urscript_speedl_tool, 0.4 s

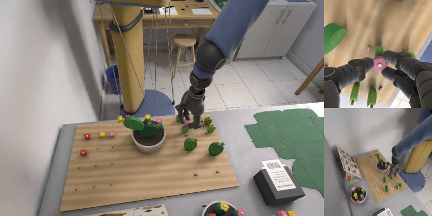R 145 644 492, -2 100 5, -46 -5 88, 12, tips 0 -18 175, 15 16 178, -15 17 178. Base. Camera 740, 3 75 66, 100 -4 0

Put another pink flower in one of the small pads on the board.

speedl(in_tool([-0.001, -0.003, 0.029, 0.00, 0.00, 0.00]), a=5)
rq_move(255)
set_thumb([0.000, 0.000, 0.000])
set_index([0.000, 0.000, 0.000])
set_middle([0.000, 0.000, 0.000])
set_base([0.000, 0.000, 0.000])
